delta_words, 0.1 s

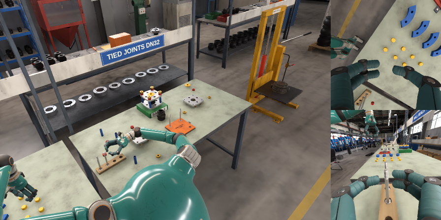R -413 989 988, -75 10 -65, -66 0 75, 24, tips 0 -21 129, 12 20 130, -12 20 130. L -684 884 609, 0 100 1, -97 0 24, 24, tips 0 22 129, 12 -20 130, -12 -20 131. Base. Camera 1111, -3 57 82, 100 5 0

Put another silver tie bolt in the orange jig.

R left 5 down 7 near 3 open 1t500500499i500500500m500500500 L right 0 open 1t500500500i500500500m500500500 B500500500
